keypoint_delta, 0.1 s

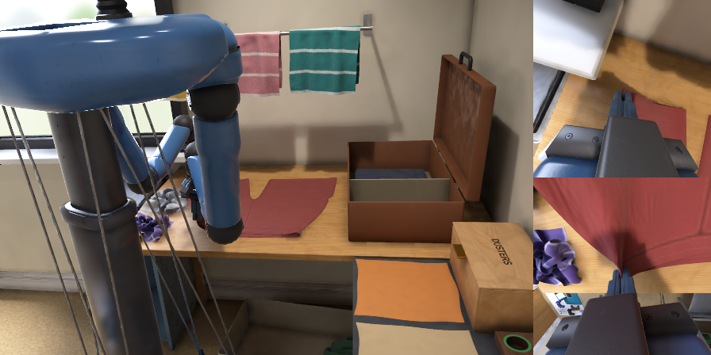R -283 683 1361, -13 99 4, 98 14 -11, 5. L -343 631 1799, 1 80 60, 100 1 -4, 4. Base. Camera 1516, -3 38 92, 100 8 0

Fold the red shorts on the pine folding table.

R506491497496498505487498506 L506485495496493508505493508 B500500500
